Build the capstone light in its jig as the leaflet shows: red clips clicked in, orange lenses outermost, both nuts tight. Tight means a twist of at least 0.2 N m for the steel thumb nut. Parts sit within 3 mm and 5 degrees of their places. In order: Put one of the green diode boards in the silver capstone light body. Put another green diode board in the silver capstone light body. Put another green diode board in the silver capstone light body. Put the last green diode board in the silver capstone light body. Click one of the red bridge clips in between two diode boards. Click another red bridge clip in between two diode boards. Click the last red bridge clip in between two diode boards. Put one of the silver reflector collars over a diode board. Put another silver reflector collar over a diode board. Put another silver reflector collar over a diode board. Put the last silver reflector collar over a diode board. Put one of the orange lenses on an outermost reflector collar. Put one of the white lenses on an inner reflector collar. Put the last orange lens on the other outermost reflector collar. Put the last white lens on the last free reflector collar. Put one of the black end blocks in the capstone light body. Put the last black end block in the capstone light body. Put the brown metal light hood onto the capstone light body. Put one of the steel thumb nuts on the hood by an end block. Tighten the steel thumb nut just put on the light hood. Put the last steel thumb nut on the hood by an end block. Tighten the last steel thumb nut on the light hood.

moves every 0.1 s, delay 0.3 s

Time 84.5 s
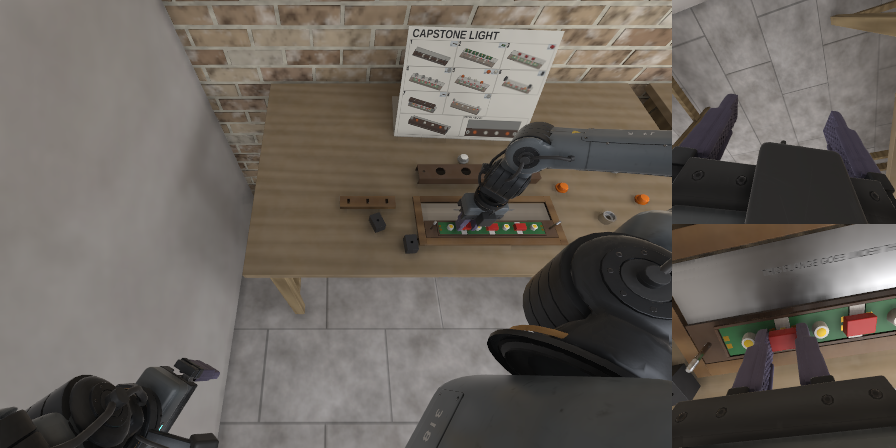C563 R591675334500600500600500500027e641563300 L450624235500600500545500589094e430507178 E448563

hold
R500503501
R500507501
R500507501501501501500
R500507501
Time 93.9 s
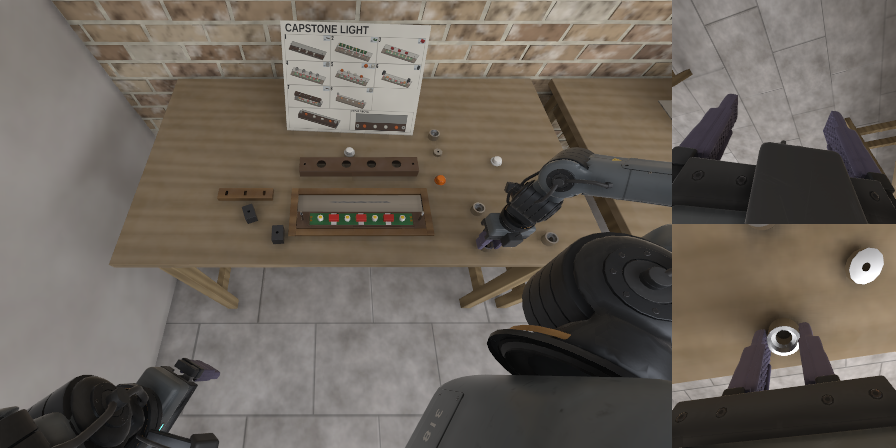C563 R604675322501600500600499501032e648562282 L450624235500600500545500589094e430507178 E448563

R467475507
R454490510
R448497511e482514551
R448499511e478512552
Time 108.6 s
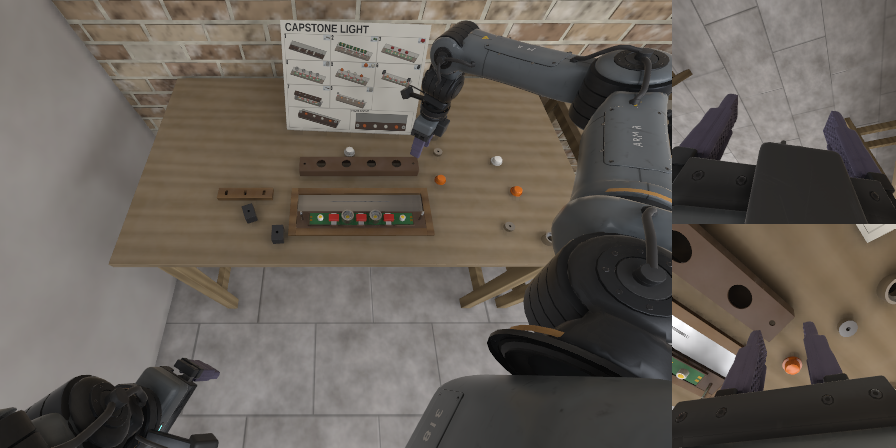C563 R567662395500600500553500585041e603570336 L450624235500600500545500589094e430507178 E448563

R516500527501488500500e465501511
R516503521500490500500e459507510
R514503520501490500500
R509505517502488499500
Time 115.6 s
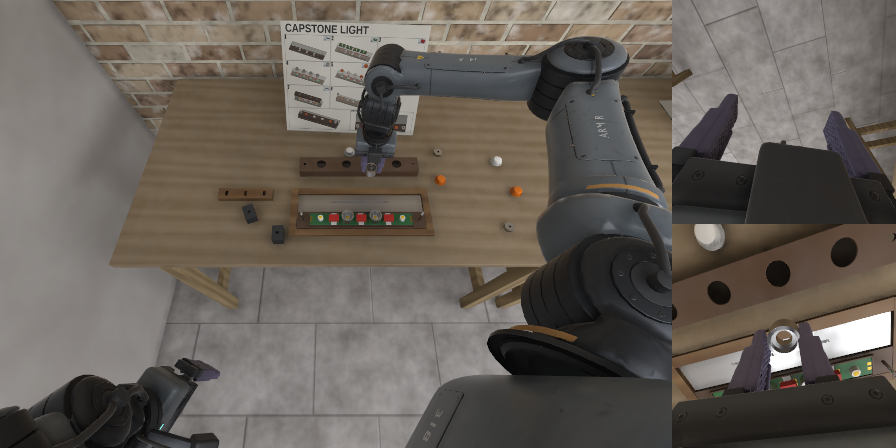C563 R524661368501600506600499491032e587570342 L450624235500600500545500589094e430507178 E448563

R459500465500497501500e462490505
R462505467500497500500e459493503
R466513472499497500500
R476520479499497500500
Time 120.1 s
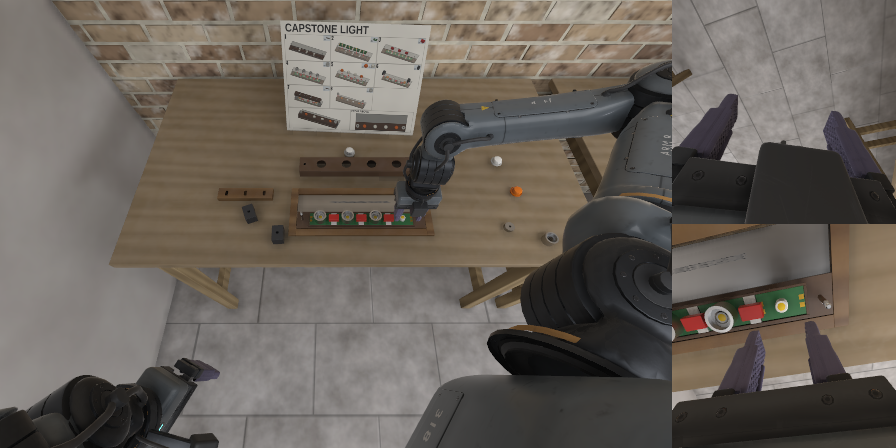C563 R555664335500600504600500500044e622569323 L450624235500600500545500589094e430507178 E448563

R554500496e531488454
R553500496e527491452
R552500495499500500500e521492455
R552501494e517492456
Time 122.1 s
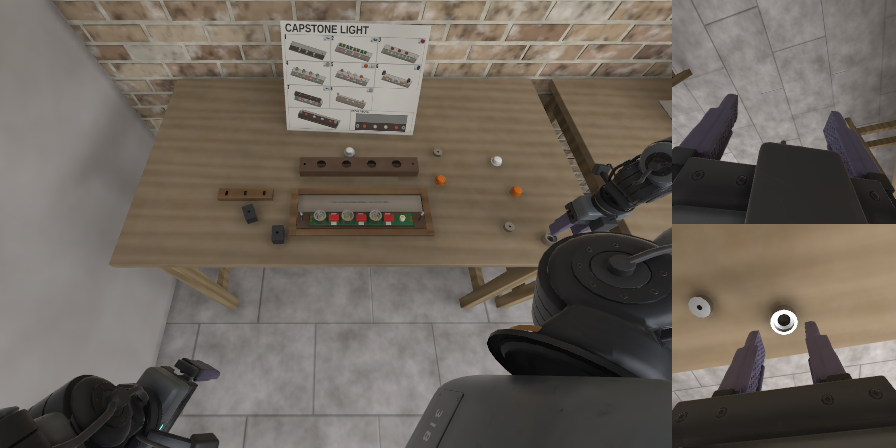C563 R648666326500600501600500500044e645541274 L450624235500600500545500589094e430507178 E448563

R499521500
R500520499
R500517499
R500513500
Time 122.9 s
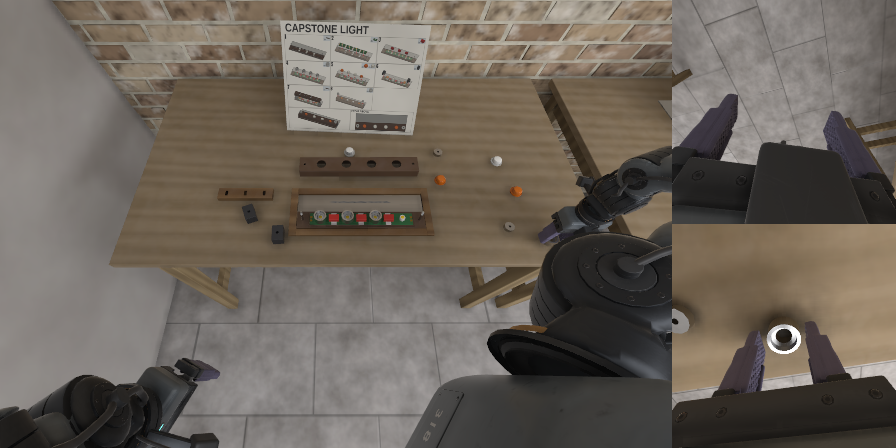C563 R648678326501600500600499500044e646548280 L450624235500600500545500589094e430507178 E448563

R500500500499500500460
R500500500499500500460
R500499500500500500460
hold
R500500500500500500462
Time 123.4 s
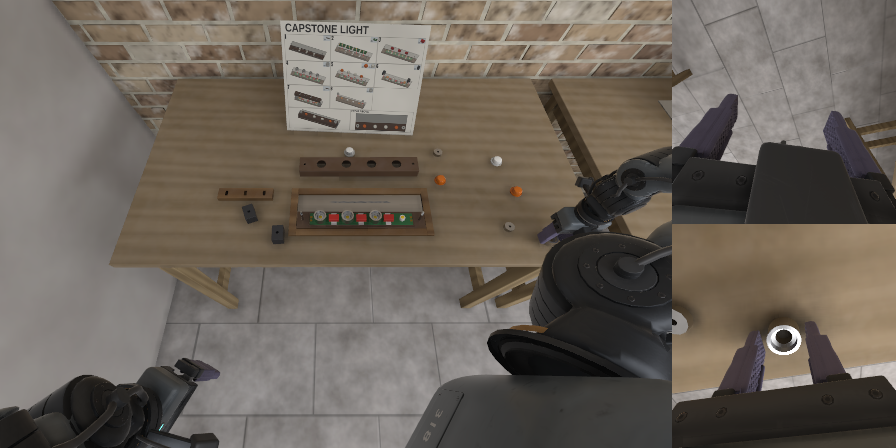C563 R648678326501600499600499500044e646548280 L450624235500600500545500589094e430507178 E448563

hold
hold
hold
hold
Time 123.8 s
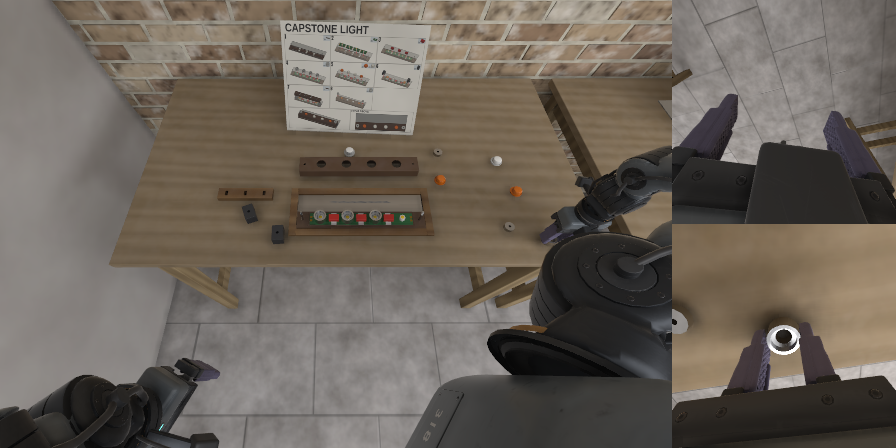C563 R648677326501600499600499500033e646548280 L450624235500600500545500589094e430507178 E448563

hold
R500487500e500493492
R499473500
R491464501
R479463504
R463475506e497488497
R451491507
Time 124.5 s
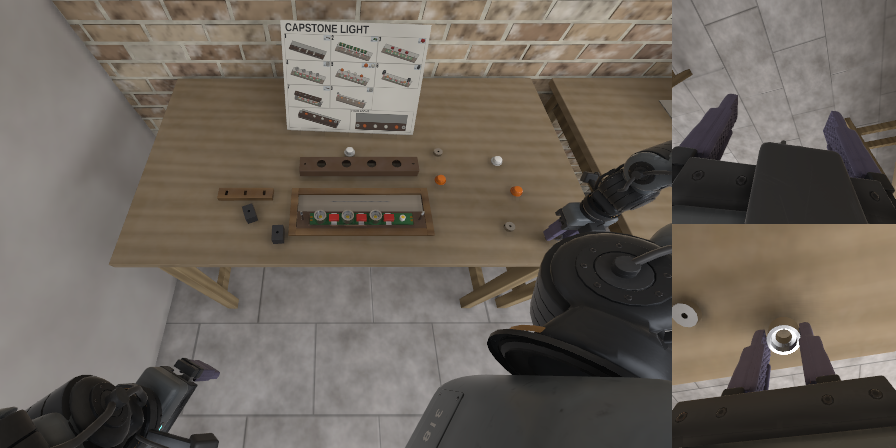C563 R648669326501600500600499500033e645541276 L450624235500600500545500589094e430507178 E448563

R446499508
R445500509
R446500509e497512524
R447501508500500501500
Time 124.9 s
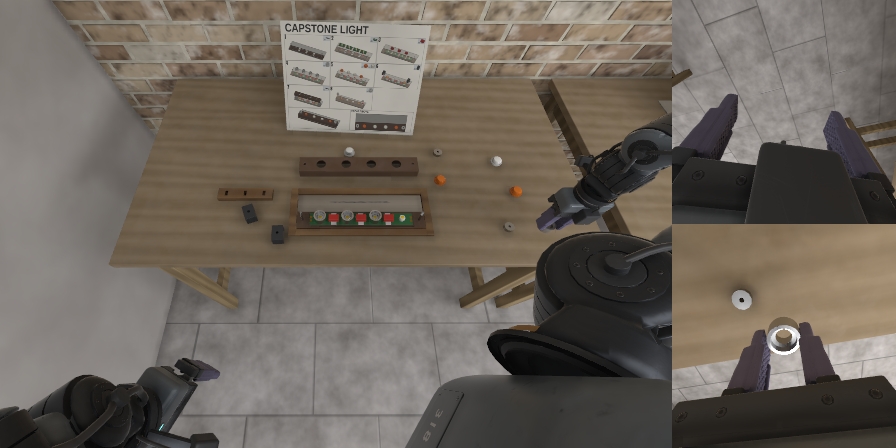C563 R630660329501600499600499500033e644539279 L450624235500600500545500589094e430507178 E448563

R446501508
R446500508
R446500509e488518536
R446500509e485522538
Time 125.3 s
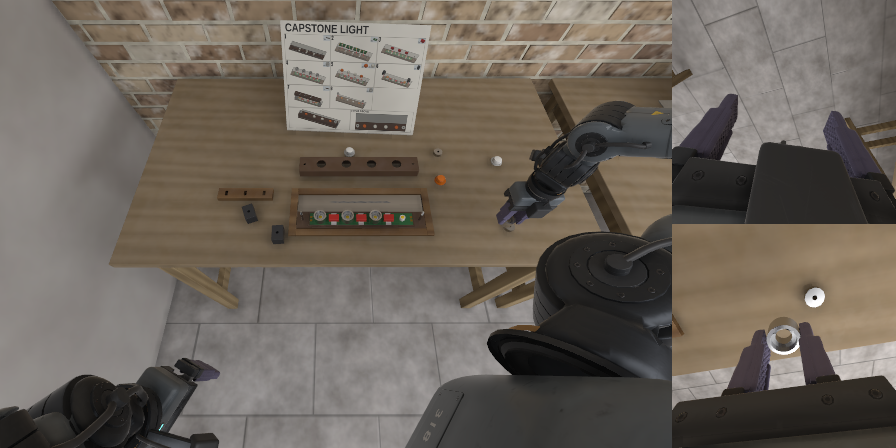C563 R606660332500600499600500500033e641544291 L450624235500600500545500589094e430507178 E448563

R446500508e480522540
R446500508e477522540
R447501508
R447502508
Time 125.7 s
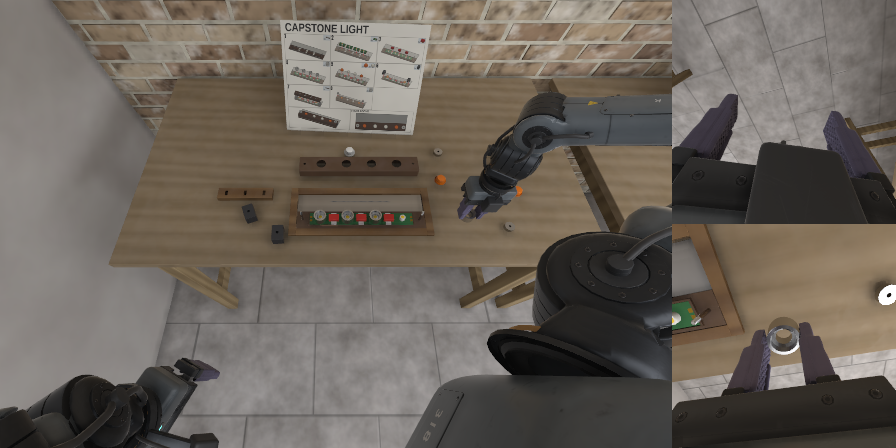C563 R582660336500600499600500500033e634553308 L450624235500600500545500589094e430507178 E448563

R452509507
R460517506
R477521504
R493520501
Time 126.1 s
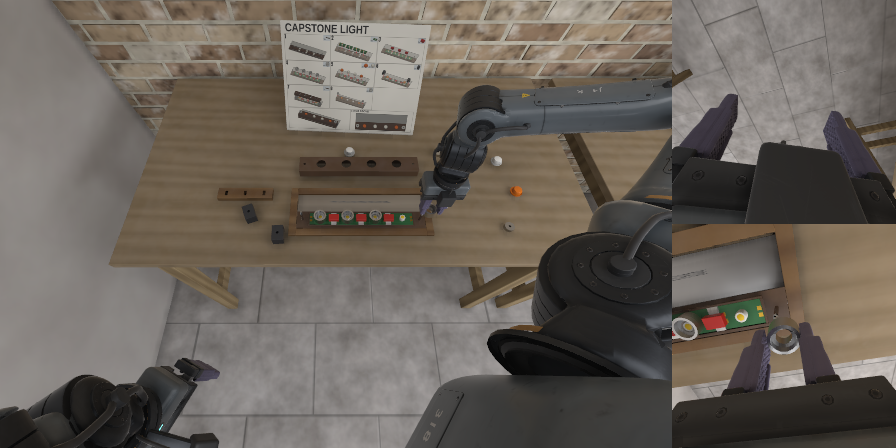C563 R558661340500600499600500500033e621563325 L450624235500600500545500589094e430507178 E448563

R500512500
hold
R500500500
hold
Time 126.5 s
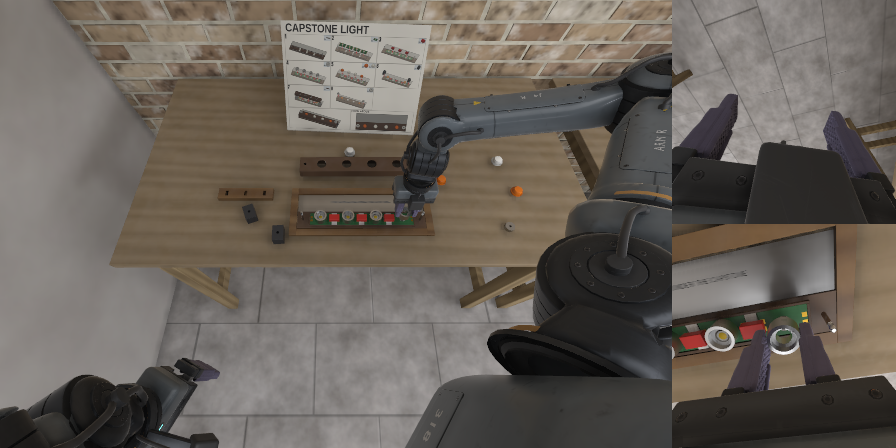C563 R550670341501600499600499500033e614568330 L450624235500600500545500589094e430507178 E448563

hold
R500501500
R500503500
R500504500
R500504500
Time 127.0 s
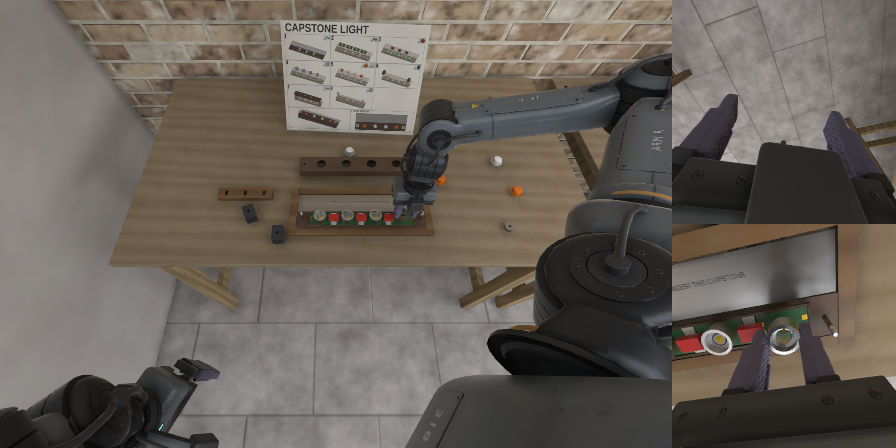C563 R550670341500600499600500500033e614568330 L450624235500600500545500589094e430507178 E448563

R500505501
R500505501
R500505500
R500504500
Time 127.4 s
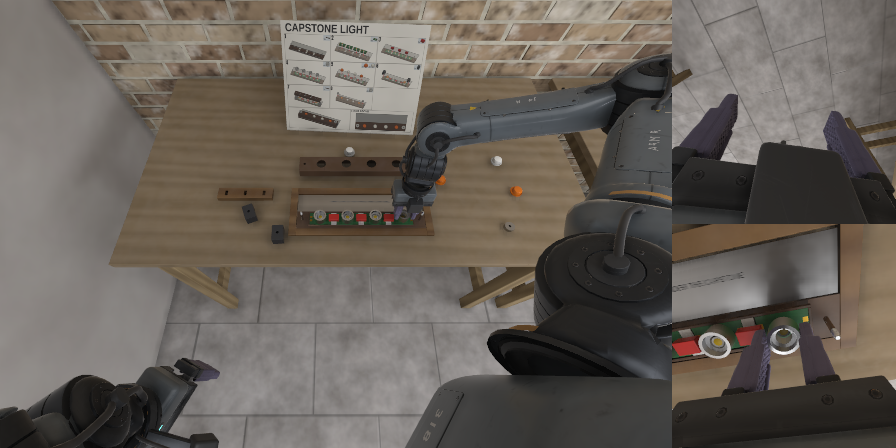C563 R550672341500600499600500500033e613569330 L450624235500600500545500589094e430507178 E448563

R500502500
hold
hold
R500500500500500500510
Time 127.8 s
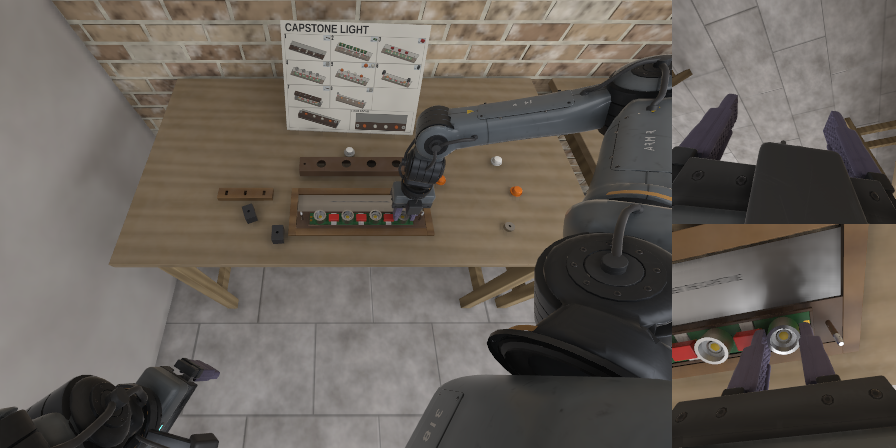C563 R550674341500600499600500500033e613569331 L450624235500600500545500589094e430507178 E448563

R500500500500500500508
hold
hold
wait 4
R501488501
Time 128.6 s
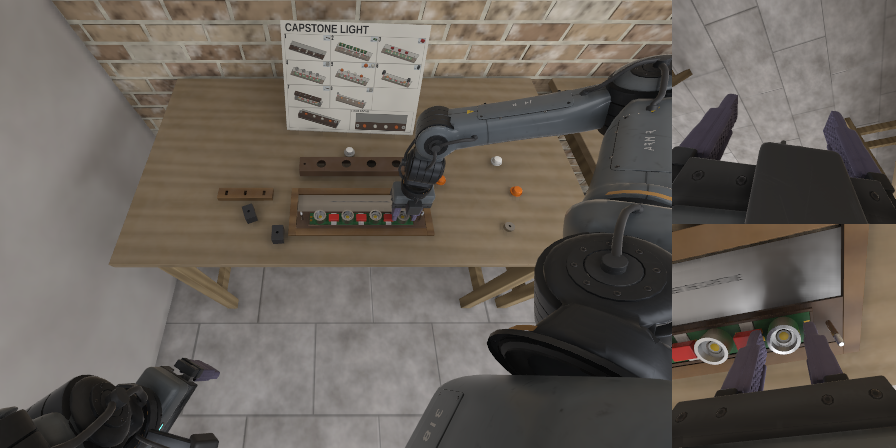C563 R550674341500600499600500500041e613569331 L450624235500600500545500589094e430507178 E448563

R504477504
R515477516
R525483526
R532492533500500500500
R534499536
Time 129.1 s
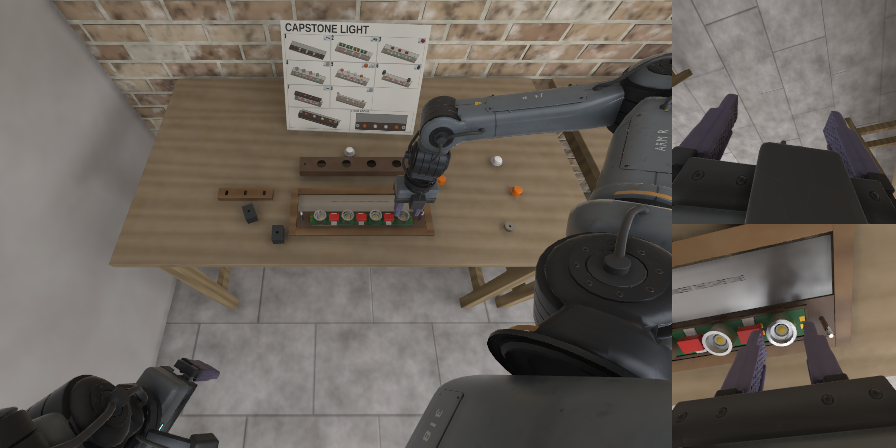C563 R553666344500600500600500500041e617566328 L450624235500600500545500589094e430507178 E448563

R534502536501500500500
R534502536e508500494
R533502534e504500496
R529501531e502499499
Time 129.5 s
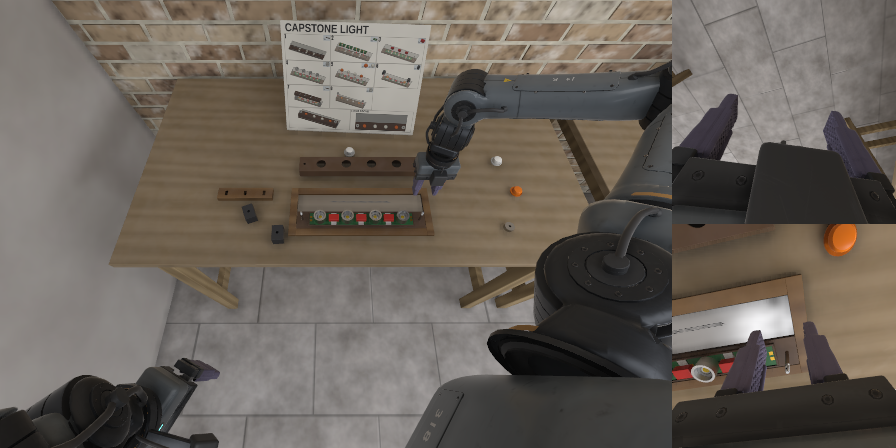C563 R567665360500600500600500500041e622562324 L450624235500600500545500589094e430507178 E448563

R523501523
R514501515
R507501506
hold
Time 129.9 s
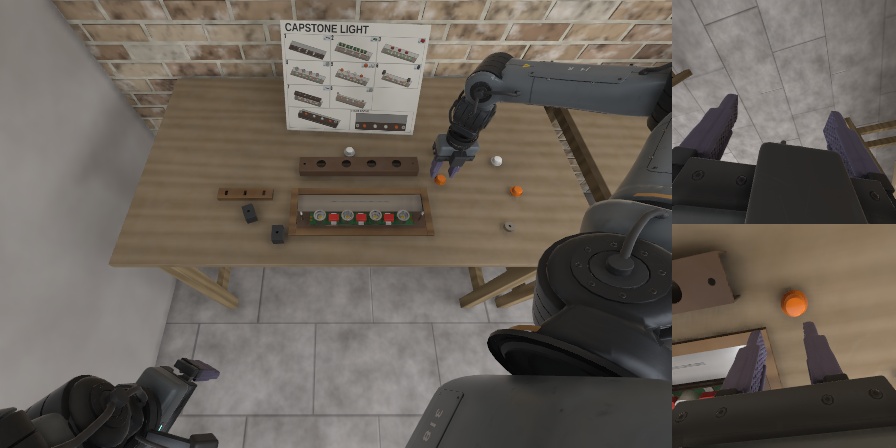C563 R580665373500600500600500500041e622562323 L450624235500600500545500589094e430507178 E448563

hold
hold
R500509501
R500518501
R500522501
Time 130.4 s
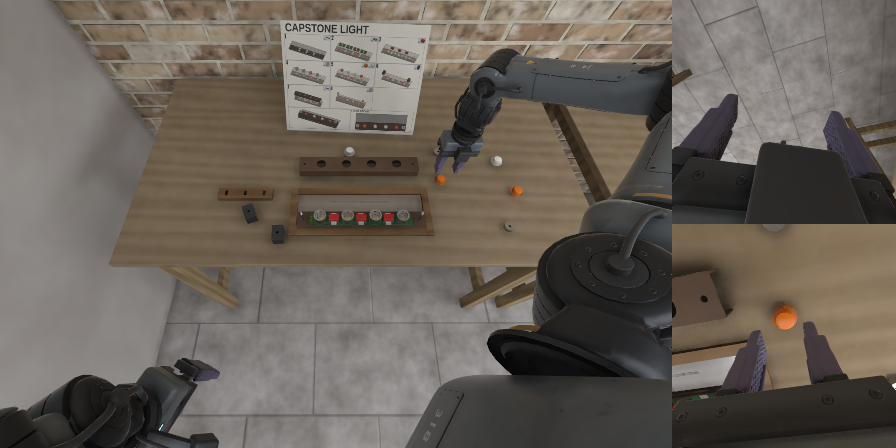C563 R582666374500600500600500500041e622562323 L450624235500600500545500589094e430507178 E448563

R500521500
R501518500
R501514500
R500507500
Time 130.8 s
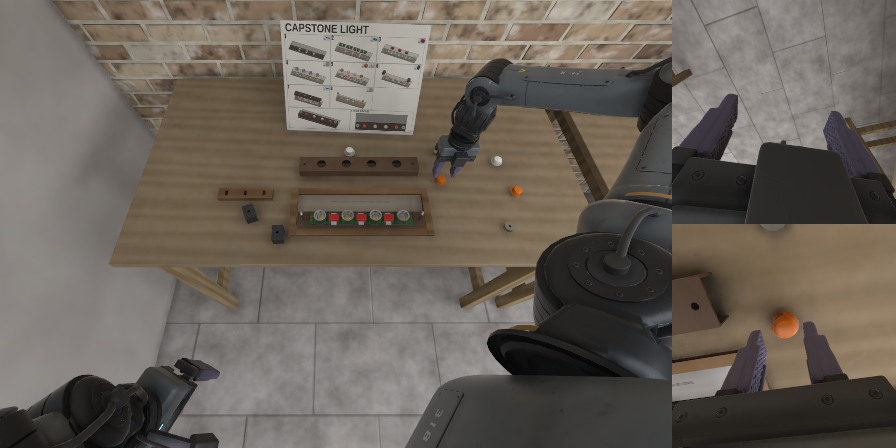C563 R582673375500600500600500500041e620565326 L450624235500600500545500589094e430507178 E448563

R500502500
R500500500
hold
hold
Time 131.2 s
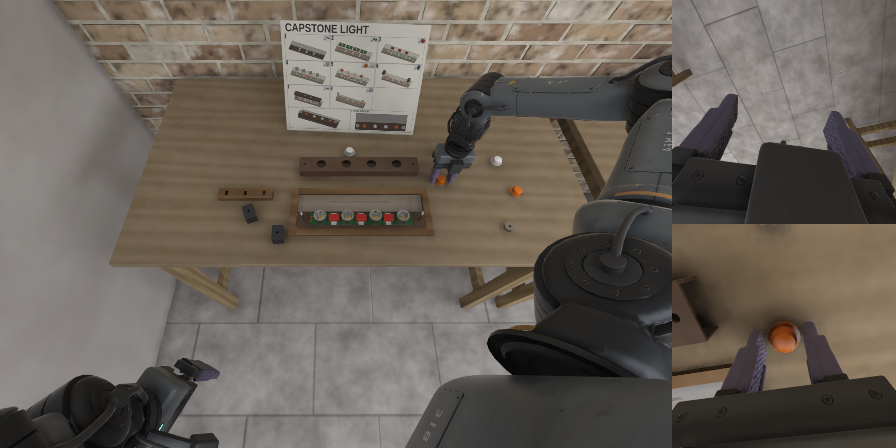C563 R582678375500600500600500500041e619566327 L450624235500600500545500589094e430507178 E448563

hold
R500500500500500500460
hold
hold
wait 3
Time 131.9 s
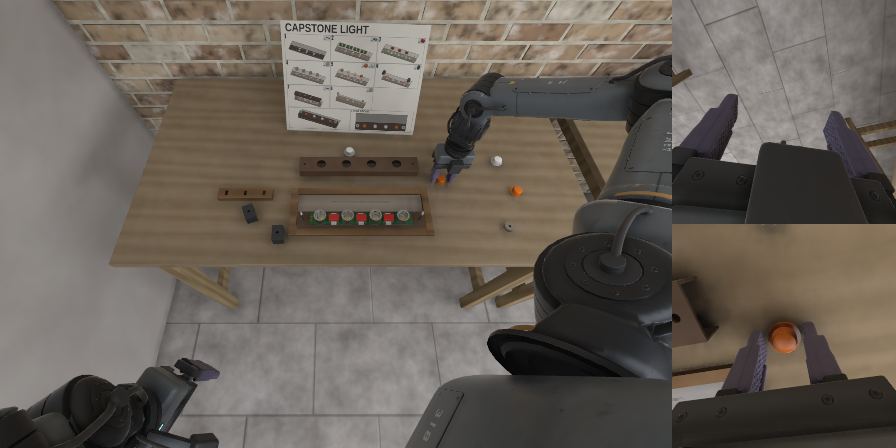C563 R582678375500600500600500500026e619566327 L450624235500600500545500589094e430507178 E448563

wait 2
R500488500
R499474500
R493464498
R483462494
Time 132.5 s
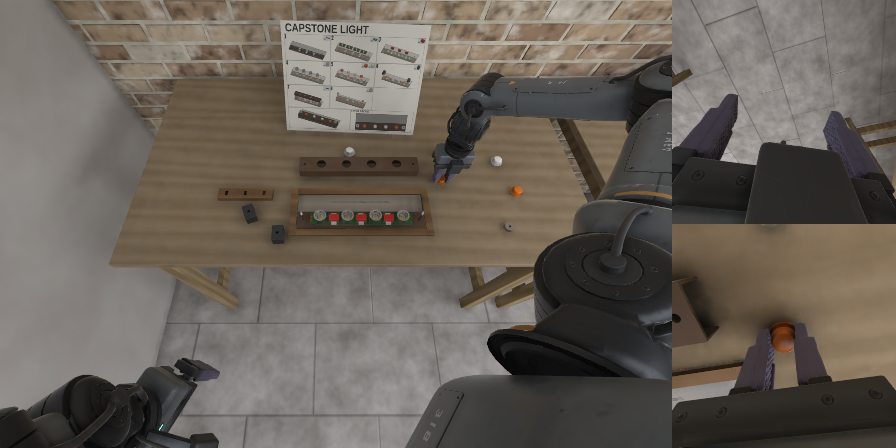C563 R582676375500600500600500500024e619565326 L450624235500600500545500589094e430507178 E448563

R468475488
R456490484
R450498482
R450500482
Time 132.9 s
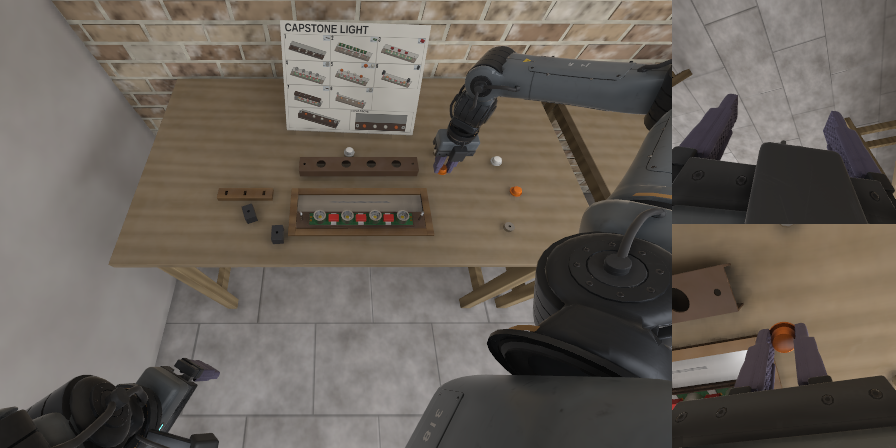C563 R574662372500600501600500500024e621562324 L450624235500600500545500589094e430507178 E448563

R452501482
R452501482
R451501482
R451500482
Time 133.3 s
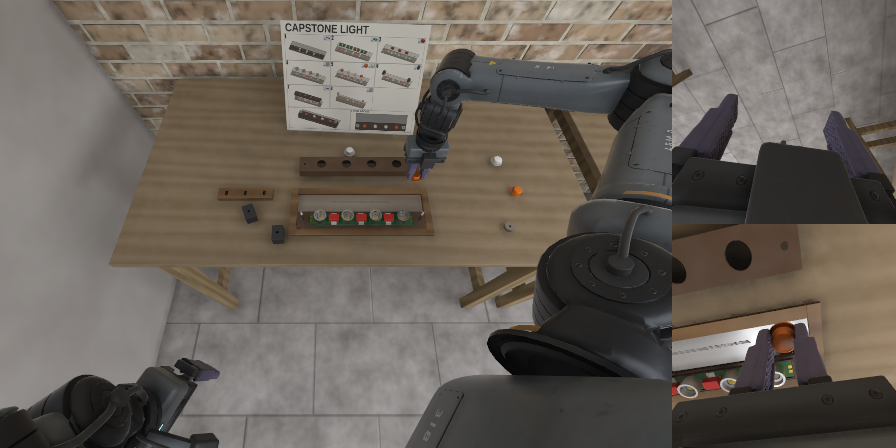C563 R553661364500600501600500500024e613568331 L450624235500600500545500589094e430507178 E448563

R451500482e462513517
R451500482e461511515
R451500482e458506514
R452501482e455499513
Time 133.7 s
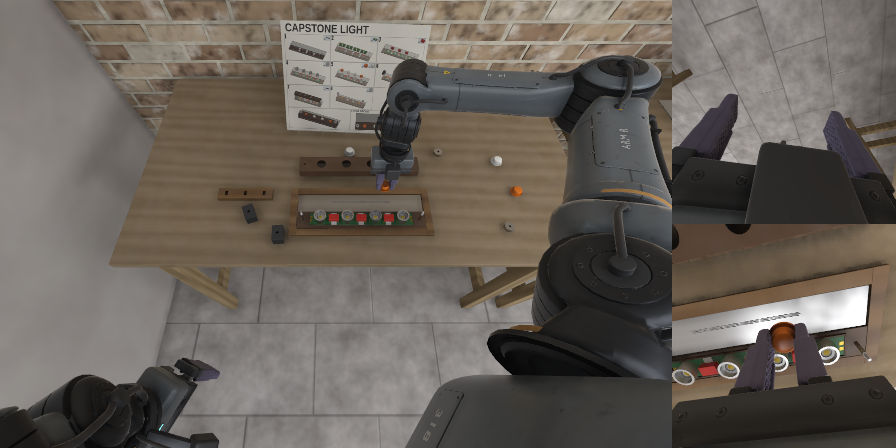C563 R531661356500600500600500500024e598574338 L450624235500600500545500589094e430507178 E448563

R452500482e452495511
R452501482e452492508
R455506483e453489505
R462511486e457490502
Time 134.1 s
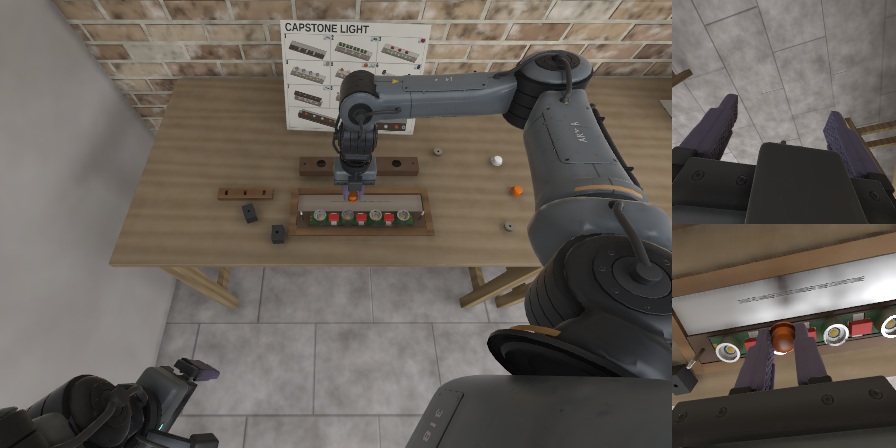C563 R509661348501600500600499500024e578575344 L450624235500600500545500589094e430507178 E448563

R477515492e472496500
R491517497
R499511499
hold
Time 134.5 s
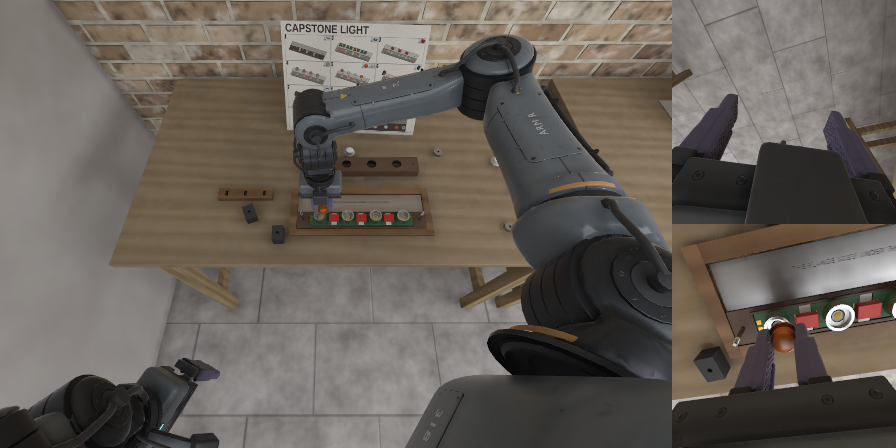C563 R493666342501600500600499500024e561572345 L450624235500600500545500589094e430507178 E448563

hold
R500500500
hold
hold
R501501499
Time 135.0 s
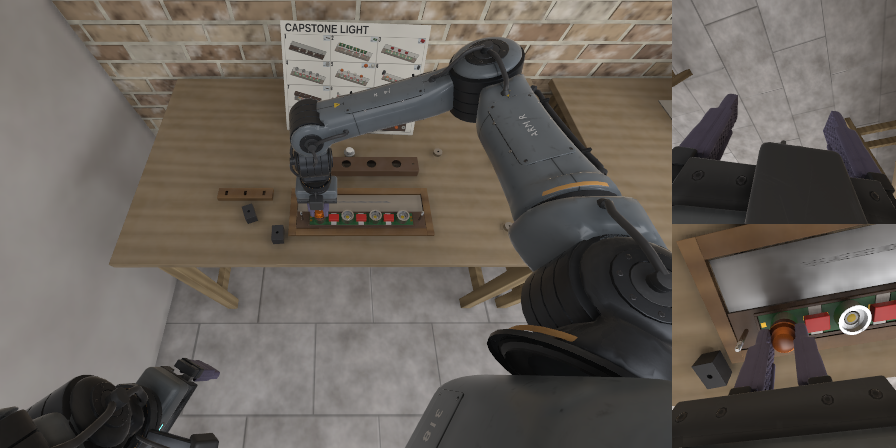C563 R492669342500600500600500500024e560573345 L450624235500600500545500589094e430507178 E448563

R501503499
R500504499
R500504500
R500505500
R500504500
R500502500
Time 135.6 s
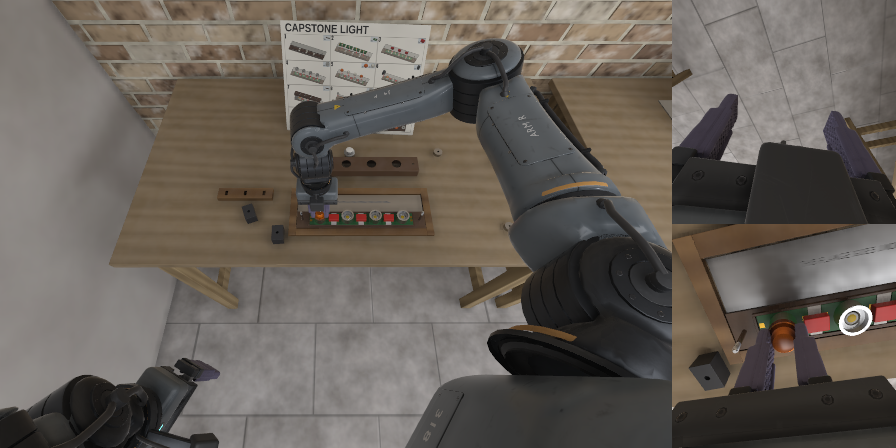C563 R493670341500600500600500500024e560573345 L450624235500600500545500589094e430507178 E448563

hold
hold
hold
R500500500500500500512
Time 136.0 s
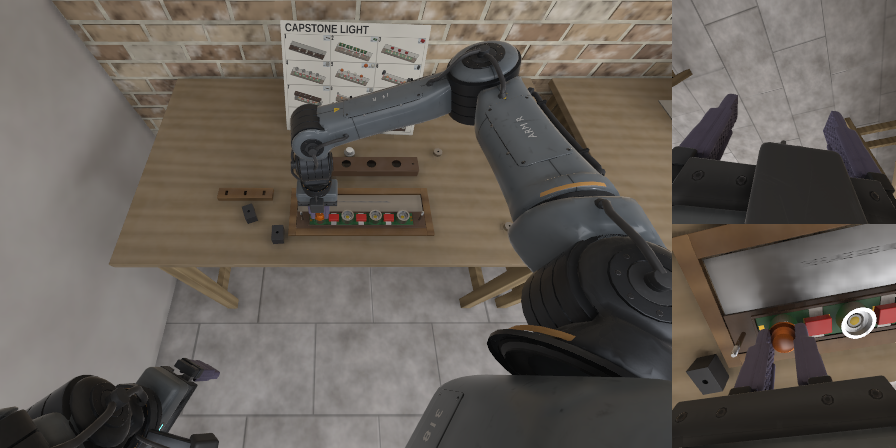C563 R493672341500600500600500500024e559574345 L450624235500600500545500589094e430507178 E448563

hold
hold
hold
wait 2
R501488504
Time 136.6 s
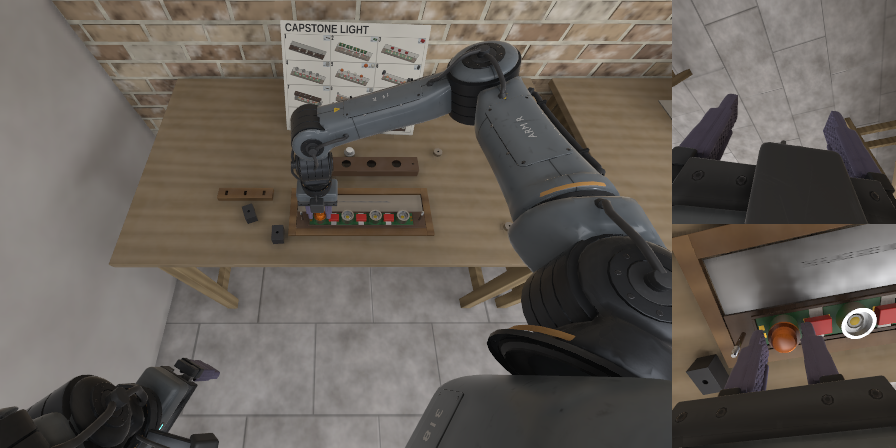C563 R493672341500600500600500500036e559574345 L450624235500600500545500589094e430507178 E448563

R504477510
R509481526
R514491542
R518498549
R518500550
